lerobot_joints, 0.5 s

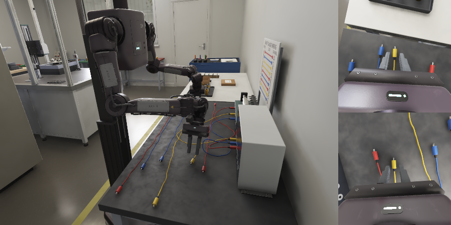R joints 9 14 -19 85 -34 -101 148, 446 -238 49, -6 -41 -91, -99 15 0, 27. L joints -12 35 6 92 -52 -83 148, 355 490 49, -5 50 -86, 99 11 0, 27. Torso joints 910. Base. Camera 574 -964 551, -28 88 -39, 96 28 -5
{"right_j1.pos": 9.0, "right_j2.pos": 13.6, "right_j3.pos": -18.9, "right_j4.pos": 85.1, "right_j5.pos": -33.5, "right_j6.pos": -101.4, "right_j7.pos": 147.8, "right_grip.pos": 24, "left_j1.pos": -12.0, "left_j2.pos": 35.4, "left_j3.pos": 6.2, "left_j4.pos": 92.4, "left_j5.pos": -52.3, "left_j6.pos": -82.7, "left_j7.pos": 148.0, "left_grip.pos": 24, "t1.pos": 910.4, "forward.pos": 0.0, "left.pos": 0.0, "turn_left.pos": 0.0}

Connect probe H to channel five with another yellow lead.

{"right_j1.pos": 9.9, "right_j2.pos": 15.9, "right_j3.pos": -21.4, "right_j4.pos": 80.1, "right_j5.pos": -32.0, "right_j6.pos": -95.4, "right_j7.pos": 148.7, "right_grip.pos": 24, "left_j1.pos": -9.8, "left_j2.pos": 38.9, "left_j3.pos": -0.8, "left_j4.pos": 85.8, "left_j5.pos": -45.1, "left_j6.pos": -77.6, "left_j7.pos": 148.7, "left_grip.pos": 24, "t1.pos": 910.4, "forward.pos": 0.0, "left.pos": 0.0, "turn_left.pos": 0.0}
